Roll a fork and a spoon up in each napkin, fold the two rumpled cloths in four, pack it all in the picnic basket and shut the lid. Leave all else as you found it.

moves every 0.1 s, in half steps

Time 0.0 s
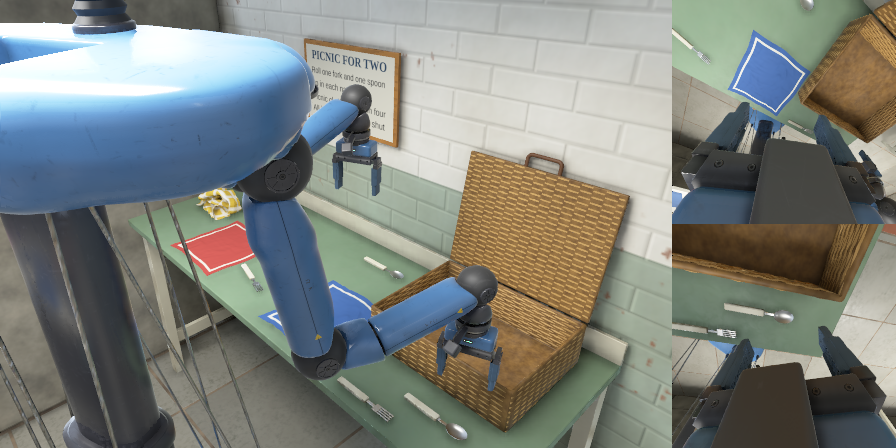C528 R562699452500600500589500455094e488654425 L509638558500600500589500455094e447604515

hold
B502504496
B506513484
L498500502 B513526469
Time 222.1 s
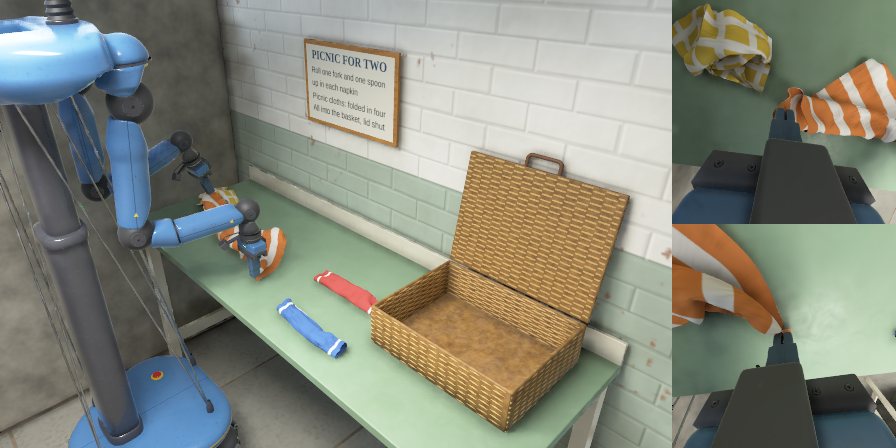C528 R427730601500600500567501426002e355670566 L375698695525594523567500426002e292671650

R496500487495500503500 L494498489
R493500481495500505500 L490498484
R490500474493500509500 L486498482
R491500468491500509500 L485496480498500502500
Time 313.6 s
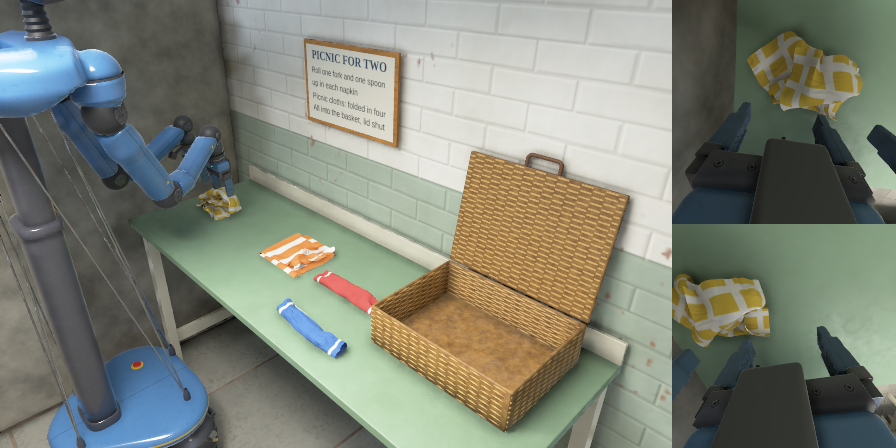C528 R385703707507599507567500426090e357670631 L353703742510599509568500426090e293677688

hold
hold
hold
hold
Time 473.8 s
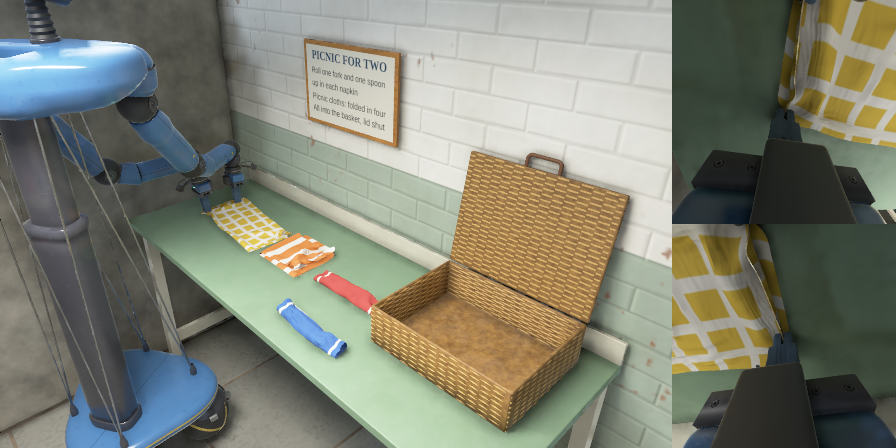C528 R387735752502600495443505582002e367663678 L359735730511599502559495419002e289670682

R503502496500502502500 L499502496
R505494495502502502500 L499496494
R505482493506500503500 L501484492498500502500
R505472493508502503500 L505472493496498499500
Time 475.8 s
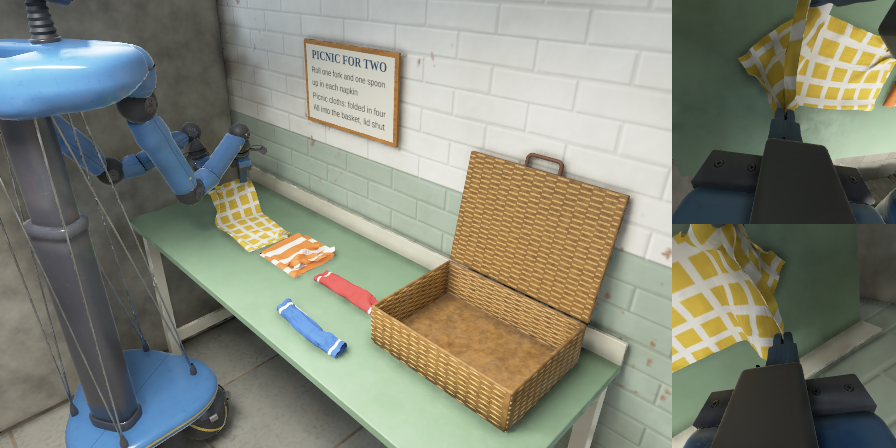C528 R398704736490595529457469585002e369677653 L371704715521597490559479422002e293668680

R502496498 L502496498
R502500500500500500500
R500500500
hold
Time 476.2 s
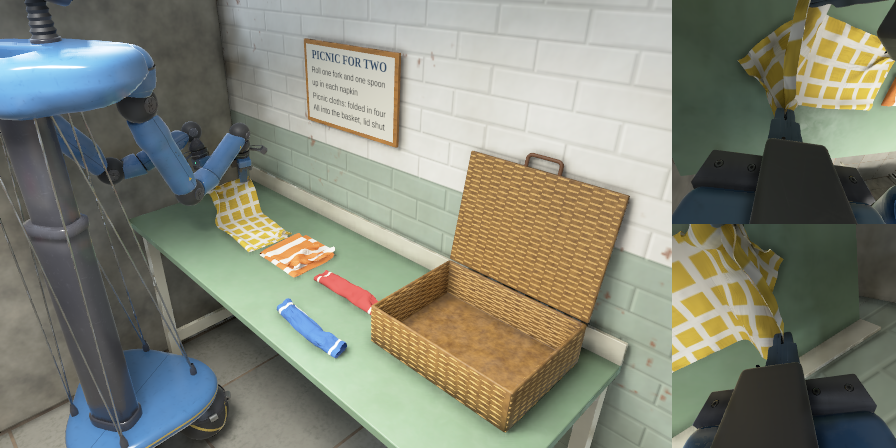C528 R399704736490595530457469585002e369678652 L371704714521597490559479422002e294668680

hold
hold
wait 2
B497496500
B493490500
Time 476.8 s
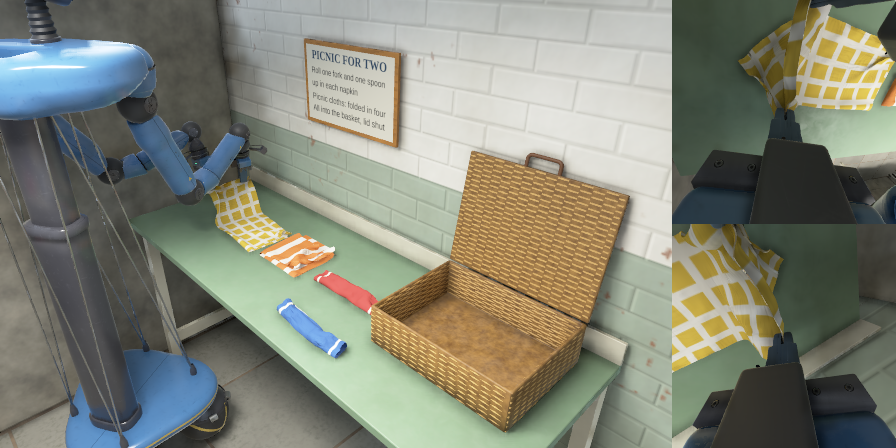C528 R399704736490595530457469585002e370678652 L371704714521597490559479422002e294668679

B488484500
B483478500
B478472499
B476468499
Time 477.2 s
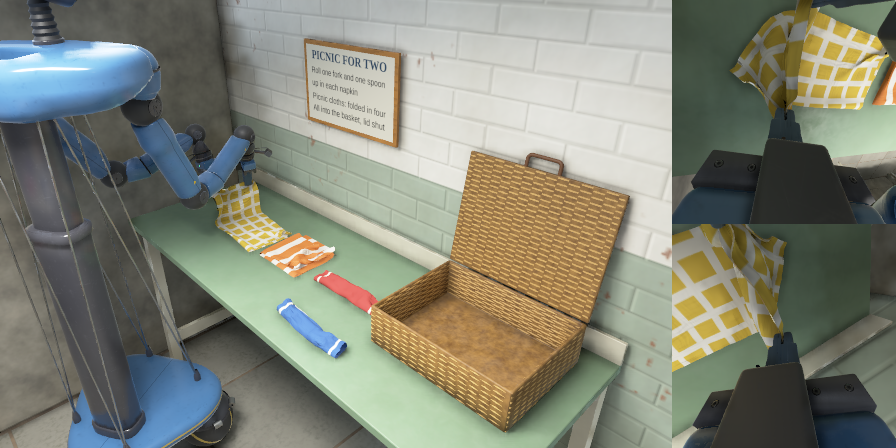C528 R404704728490595530457469585002e377678642 L377704707521597489558479422002e301668670

B474465500
B473464500
B473464500
B474465500
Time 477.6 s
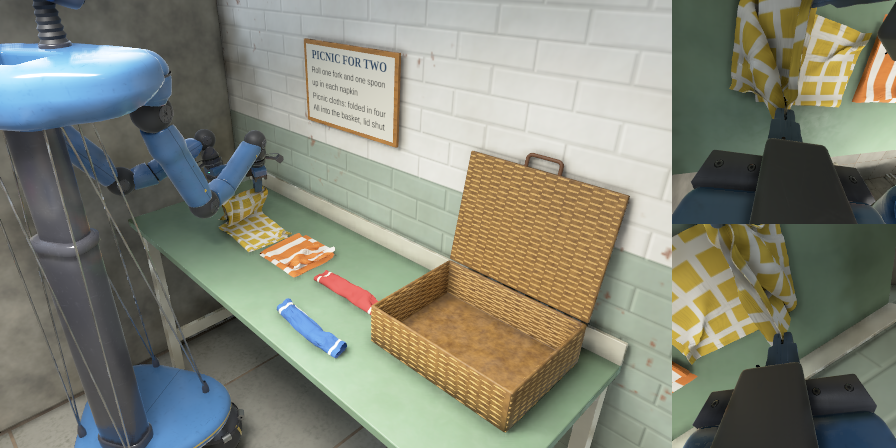C528 R417704712490595530457469585002e389678626 L389704690521597490558479422002e313668654

B475467500
B477471499
B481475499
B485480500
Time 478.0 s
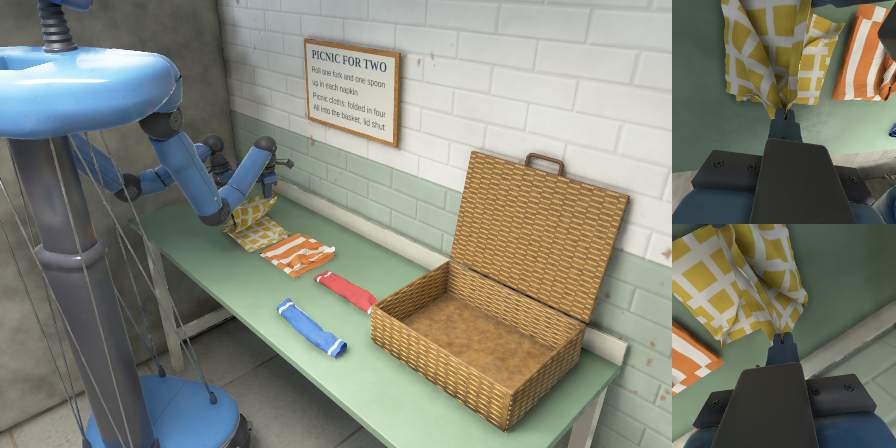C528 R429704695490595530458468585002e399678613 L401704674521597490558480421002e323668640

B490487500
B495493500
hold
hold
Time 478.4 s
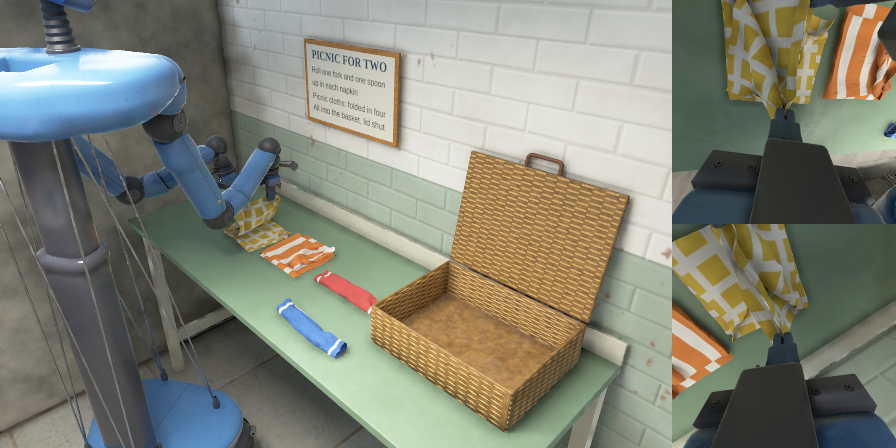C528 R432704691490595530458468585002e402678609 L404704670521597490558480421002e326668636

hold
hold
hold
hold
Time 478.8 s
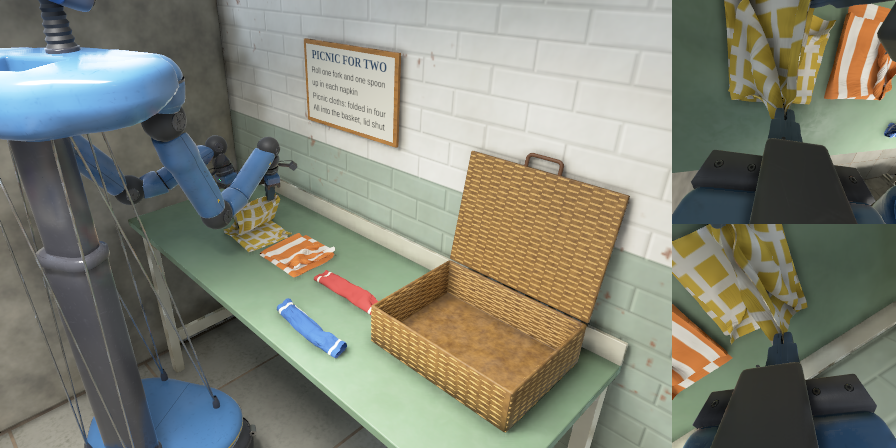C528 R431704692490595530457469585002e402678609 L403704671521597490558479422002e326668637

hold
hold
hold
R501502496 L501502496
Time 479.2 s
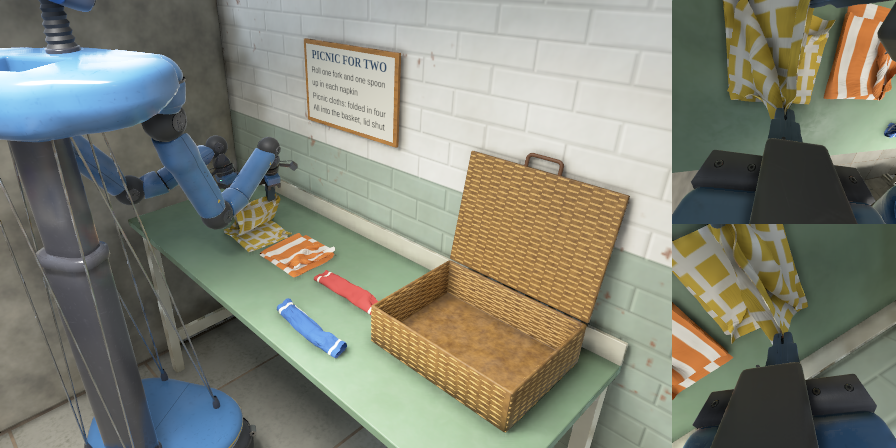C528 R431704692490595530458469585002e402678609 L404704671521597490558479421002e326668636

R503504492498500500500 L505504493
R508508487496500499500 L510508485498500500500
R513512480496498499500 L513512480498500498500
R514518474494498501500 L516516474498500498500
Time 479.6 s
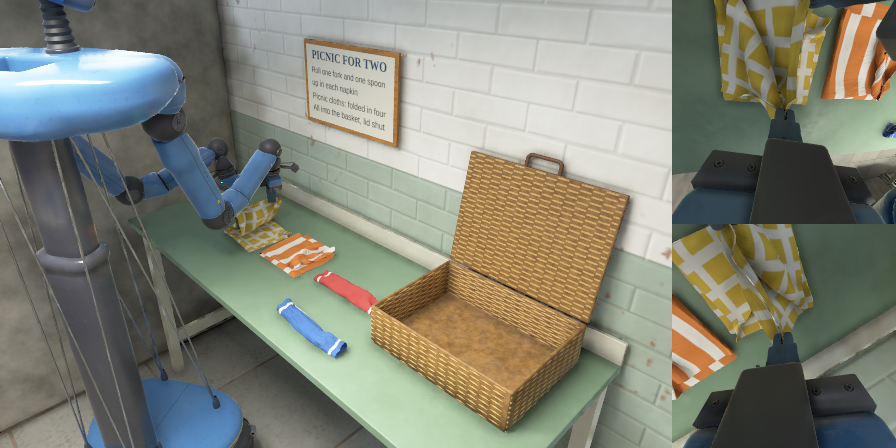C528 R433705690491595528457470585002e402678608 L405705669521597489558478422002e326668635

R516520472492498501500 L519520470496500497500
R516522472492498499500 L518522472
R516524474492498499500 L518524472
R516526476492498499500 L516526474
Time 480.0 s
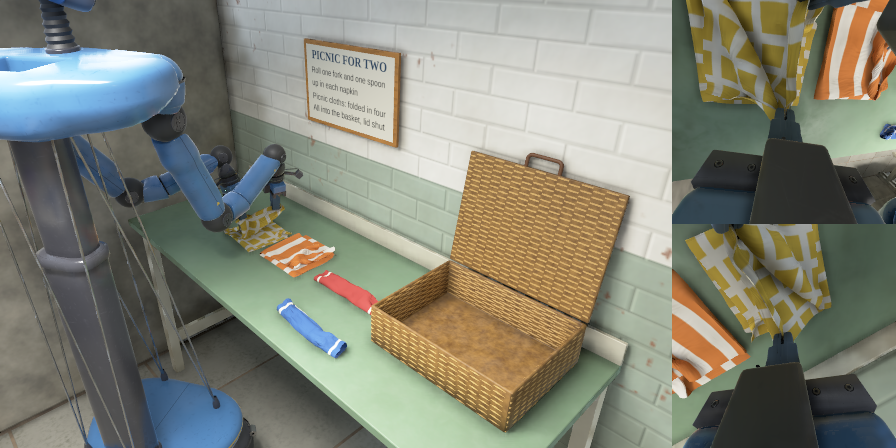C528 R437711683490597522455476586002e402679606 L410711662522597487558477422002e327669633

R516528476492498499500 L513528478498500500500
R513530478490498499500 L513530478500502502500
R511532479490498499500 L513530480
R511530481492498499500 L513528482
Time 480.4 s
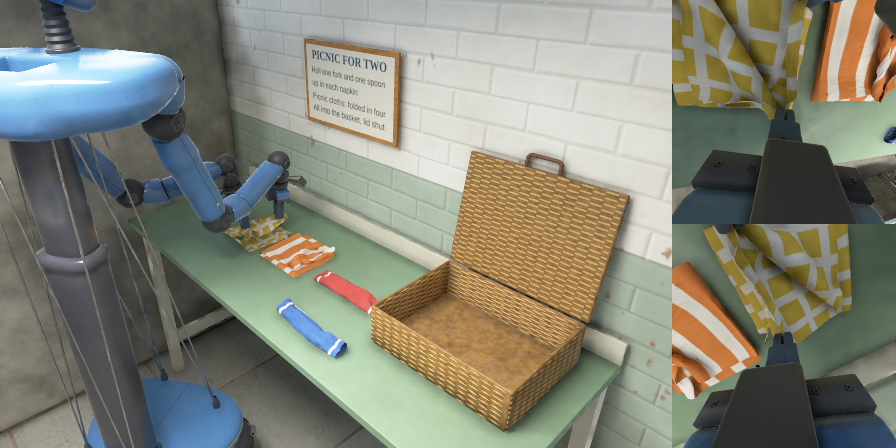C528 R440718678490598515454482587002e403679605 L413718657521597487558477422002e329668631

R511528483494498499500 L511528483500500502500
R508526487494498499500 L508528487
R506526489494500499500 L506528489
R505526493494500501500 L503526490502500500500
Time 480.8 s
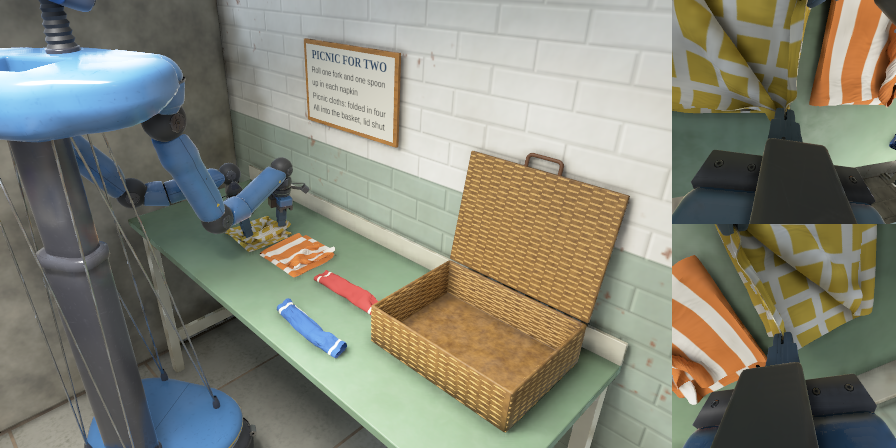C528 R442724675491599510453487587002e403679604 L415724654520597487558478422002e330668630

R503524492494500501500 L503526492
R503520492494500499500 L503522492
R503516494496498499500 L503518494
R500510498 L503512496
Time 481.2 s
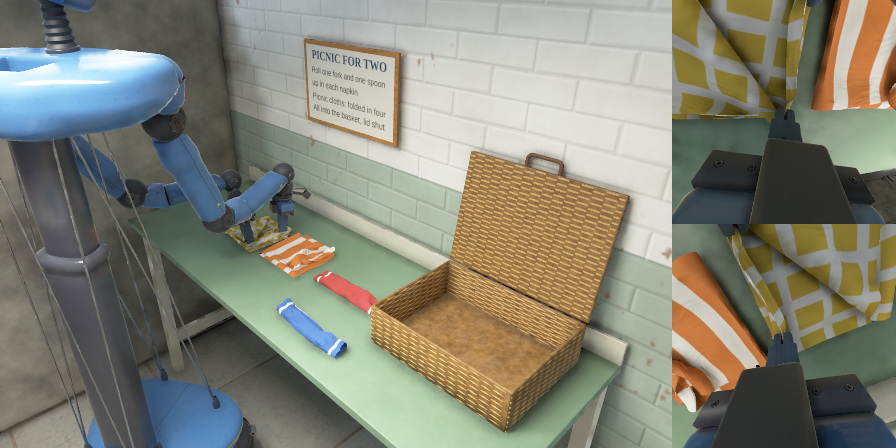C528 R443729674490599506453490588002e403679605 L416729653520597488558479421002e330668629

R500508498498500500500 L501506496
R500504498 L500502498
hold
hold
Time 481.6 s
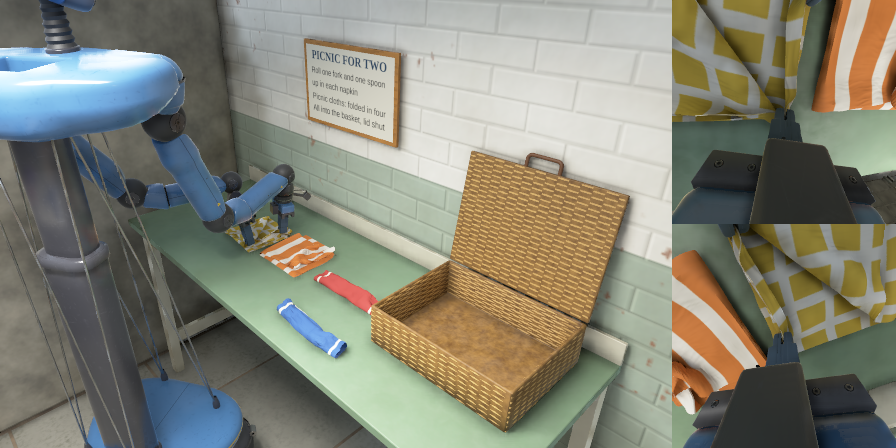C528 R443730674490599505452491587002e403679605 L416731652520597488558479421002e331668629

hold
R500500500500500500518 L500500500500500500518
hold
hold
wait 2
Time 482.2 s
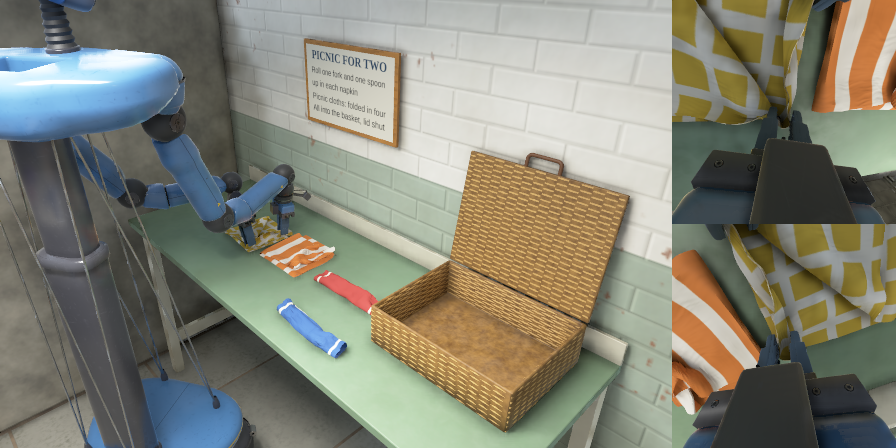C528 R443730674490599505452491587020e403679605 L416731652520597488558479421020e331668629

hold
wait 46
R502498498 L500498498
R505498495 L503498496
R509498491 L505498495
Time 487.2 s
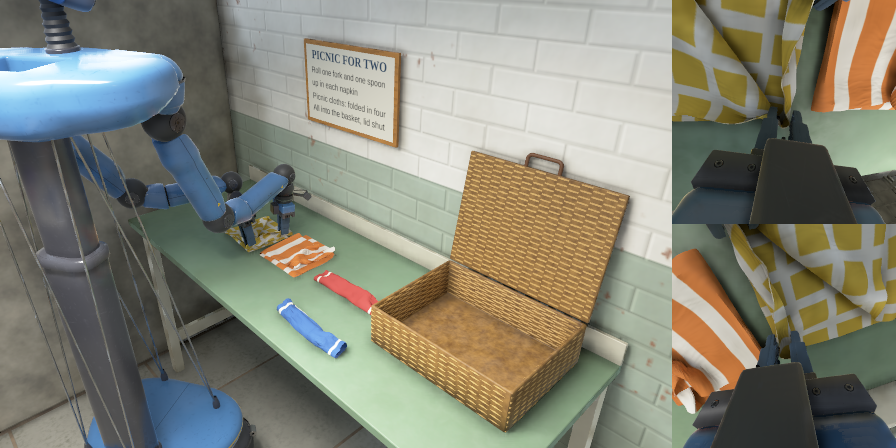C528 R443730673490599505452491587020e404679605 L416730652520597488558479421020e331668629

R512498488498500500500 L505496491502500500500
R514498484496502499500 L508496489
R514496484496502499503 L507496491500500502503
R512492488498500498500 L505490493
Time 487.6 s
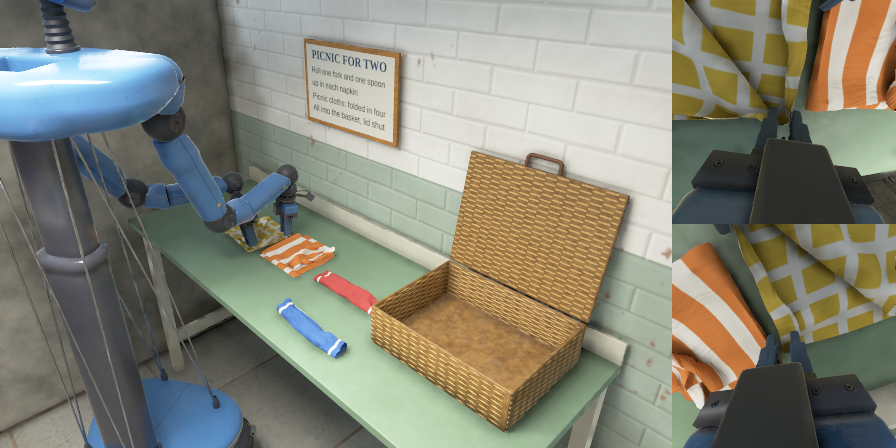C528 R446729670490599503453493588020e404679604 L418730650519598489558479421020e332667628

R509486491498500498504 L503484494502500500500
R505476495 L499476496504500501500
R502466498500500500505 L496468497504500503500
R498464500 L492464501
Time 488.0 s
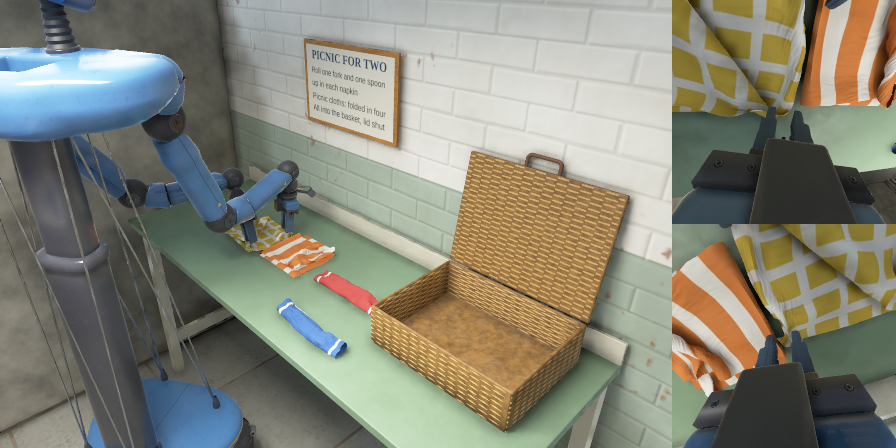C528 R448724669491600503453494588025e405678604 L418725649518598491558482421023e332667627

R492466503 L483464508504498501503
R480472509500502498500 L465468519506496501500
R472476514501504496500 L449472529508494499500
R463480517501506496500 L436474535508494497500
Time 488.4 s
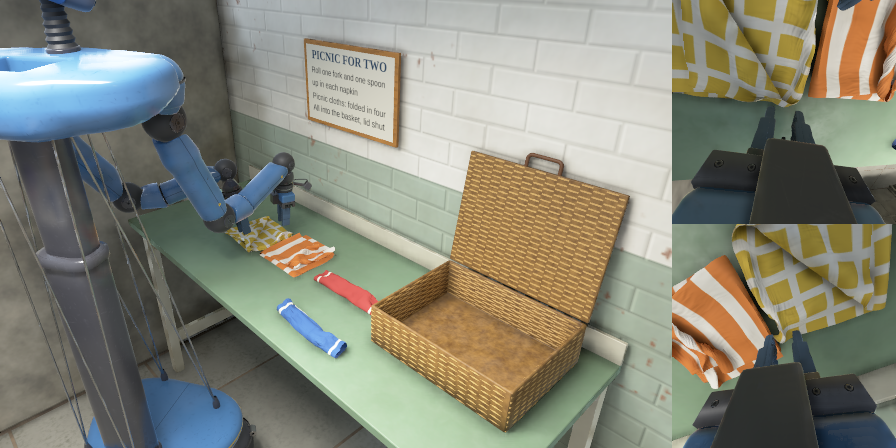C528 R444718671493600503454494589025e404679605 L411717653518598496561485422026e326671626

R461482519501506496503 L429476540510494497500
R461482519501506496500 L429476540510492497500
R461482519501506496504 L429476540510492497503
R461484519501506496500 L429476540510494497500
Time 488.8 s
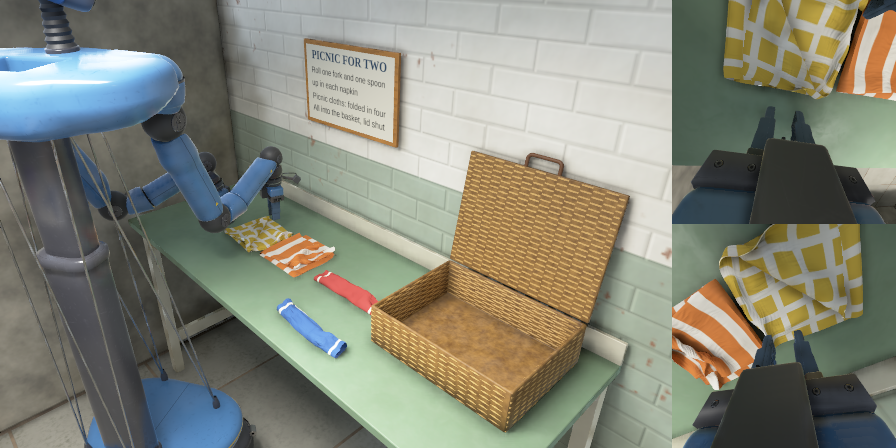C528 R435714675497600504458495591029e400679606 L395712662521598504565489424026e314677625

R459484518503506496500 L429478540510494499504
R457486518503506496500 L429482542510494499500
R453490519501508496503 L431486542508496499500
R446496520500508498500 L431494544508498503500
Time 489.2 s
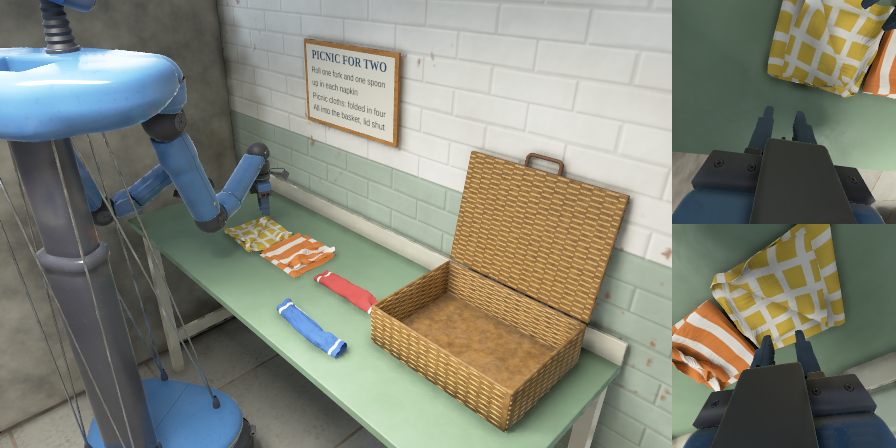C528 R427711678500600505462495592032e397679606 L381708670522597511567493426030e304680623

R443500520500508500500 L431500546508498503500
R441502520500510500500 L433502547506498503503
R441502520502510500500 L433502547505500505500
R441502520502510500500 L433502547507500505500
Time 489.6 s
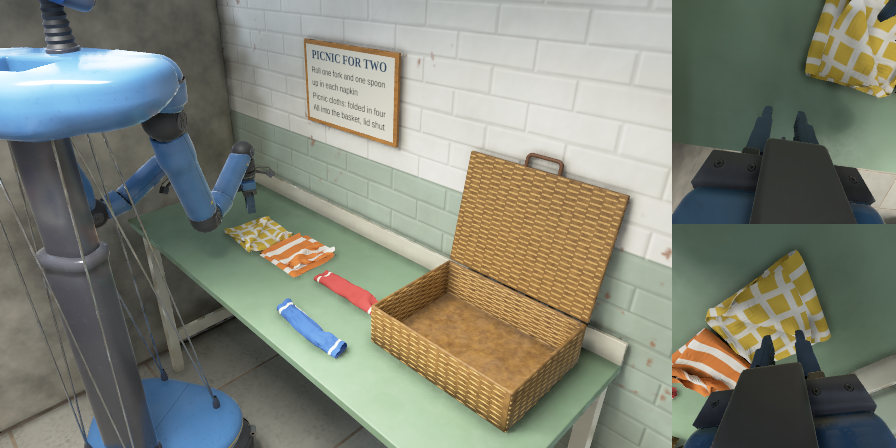C528 R414711683501600505469495595032e393680607 L366708680520597516568498427033e297682623

R441500518500510502503 L433502545508500503500
R443500518500508502500 L435500543508500503500
R449502517502506500500 L440500540506500503500
R462502513502506500500 L455502530504500503500
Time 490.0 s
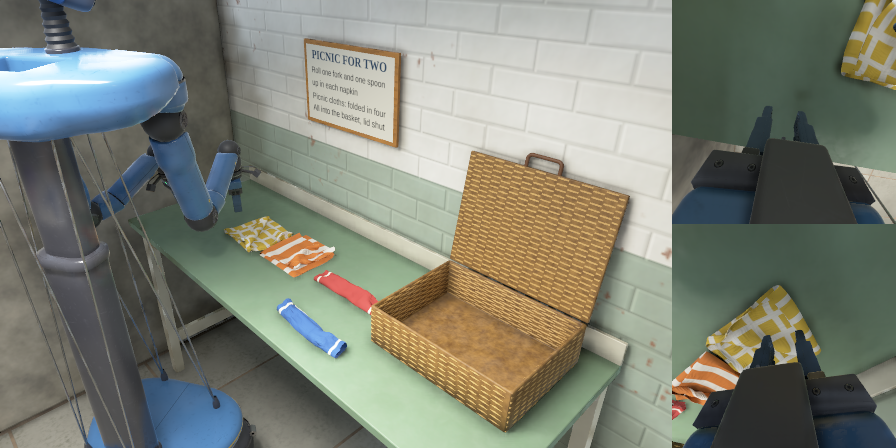C528 R401712687501600506476495597033e389679609 L351708690518596521568504427033e292683622

R477500507 L473500518
R490498503500502500500 L489500508
L498500502
R500500500
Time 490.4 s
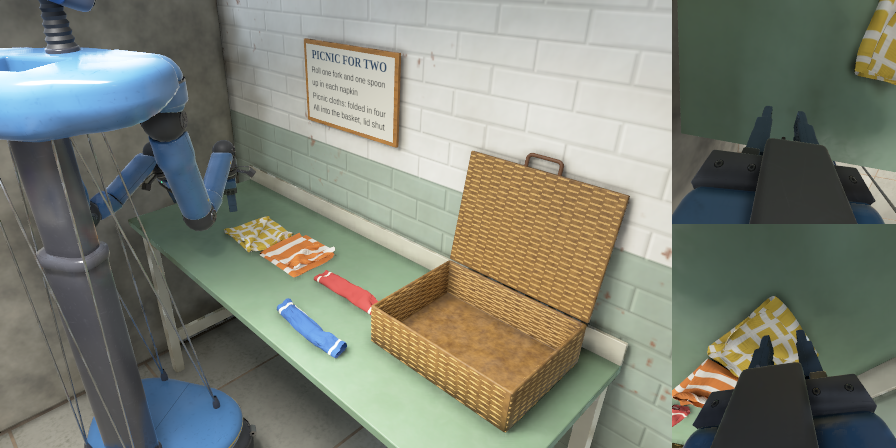C528 R396712688501600506478494597035e388679609 L345708694517596522568505427033e291683622

hold
hold
R502502498500504500500
R502504498500512502500
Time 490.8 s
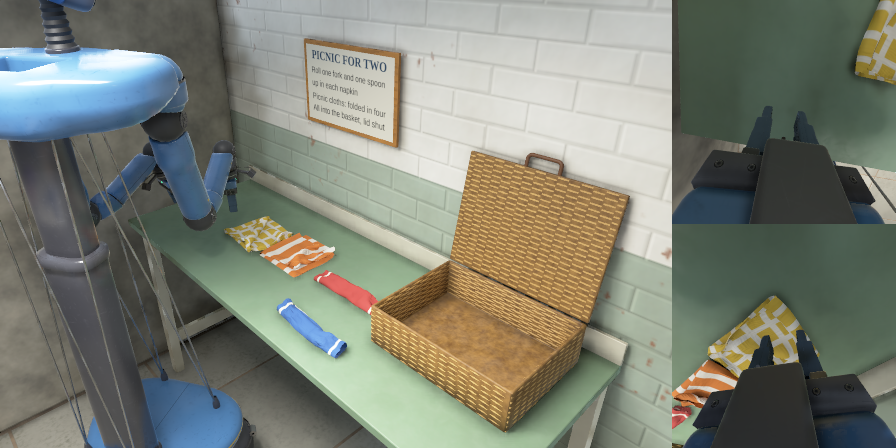C528 R397712688501600506480494598035e388679609 L345708694517596522568505427033e291683622

R503506496500520502500
R503508494500528500500
R503510492498532500500
R503512494498534502503
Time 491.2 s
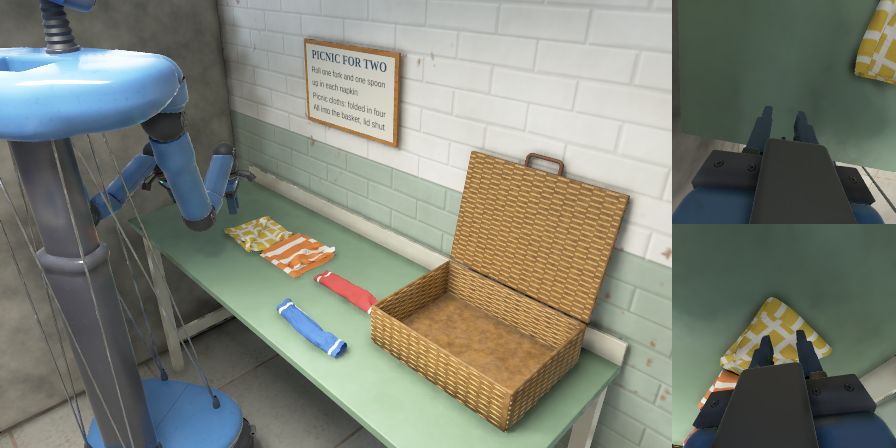C528 R397714687502600505503495600035e388679608 L345708693517596522568505427033e291683622

R503512494500534502500
R503512492500534502500
R503510492498534502500
R503512492498534502500
